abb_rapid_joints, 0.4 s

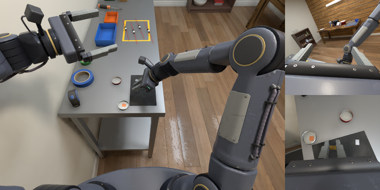R joints -6 41 3 97 31 32 86, 527 -10 53, 18 63 -76, 96 -27 0, 18. L joints -8 -1 -5 110 77 53 49, 457 72 391, 46 -88 -7, -83 -41 -38, 110. Torso joints 480. Camera 46 -5 635, 59 -5 -80, -8 -100 0
T_ROB_R: MoveAbsJ [-6.4,41.1,2.6,97.2,31.2,32.1,86.3], vmax, fine, tool0;
T_ROB_R: g_MoveTo 18.4;
T_ROB_L: MoveAbsJ [-8.3,-0.6,-5.4,109.7,76.7,53.3,49.2], vmax, fine, tool0;
T_ROB_L: g_MoveTo 110.0;
Set_torso [480.3];

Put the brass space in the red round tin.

T_ROB_R: MoveAbsJ [-16.9,51.5,-2.1,83.2,32.8,28.5,99.8], vmax, fine, tool0;
T_ROB_R: g_MoveTo 16.0;
T_ROB_L: MoveAbsJ [-8.3,-0.7,-5.4,109.7,76.7,53.3,49.2], vmax, fine, tool0;
